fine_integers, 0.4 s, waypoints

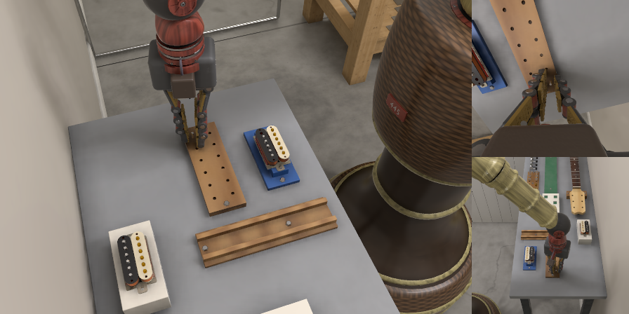R 617 -33 35, -1 0 -100, 94 -35 -1, 13. Camera 751 464 644, -24 -55 -80, -92 40 0
61724,-3273,3452,-25779,-17928,108,1300

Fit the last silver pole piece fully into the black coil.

61770,-3269,3470,-25777,-17924,97,0
